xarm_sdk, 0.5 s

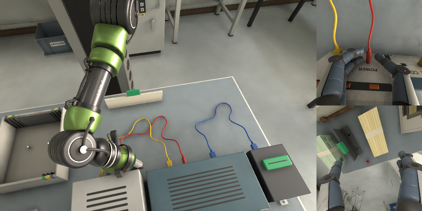R 569 -471 986, 0 0 -100, 100 0 0, 126, tips 0 -75 146, 12 74 147, -12 74 147. L 493 235 877, 6 2 -100, -25 97 0, 24, tips 0 21 145, 12 -20 147, -12 -20 147. Base. Camera 605 346 1456, -53 -4 -85, -7 100 0
right.set_servo_cartesian([568.8, -471.2, 986.5, -179.9, -0.1, 90.0])
right.set_gripper_position(850)
right.move_thumb(0.0, -74.8, 145.6)
right.move_index(11.5, 73.6, 146.7)
right.move_middle(-11.5, 73.6, 146.7)
left.set_servo_cartesian([492.7, 235.3, 877.2, -180.0, 3.7, -165.3])
left.set_gripper_position(163)
left.move_thumb(0.0, 21.0, 145.1)
left.move_index(11.5, -20.2, 146.6)
left.move_middle(-11.5, -20.5, 147.1)
base.move(0.0, 0.0, 0.0)

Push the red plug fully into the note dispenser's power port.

right.set_servo_cartesian([568.7, -471.2, 986.5, -179.9, -0.1, 90.0])
left.set_servo_cartesian([457.4, 225.1, 905.6, -180.0, 3.9, -165.6])
left.set_gripper_position(165)
left.move_thumb(0.0, 21.1, 145.0)
left.move_index(11.5, -20.4, 146.5)
left.move_middle(-11.5, -20.6, 147.0)
base.move(0.1, 0.0, 0.0)
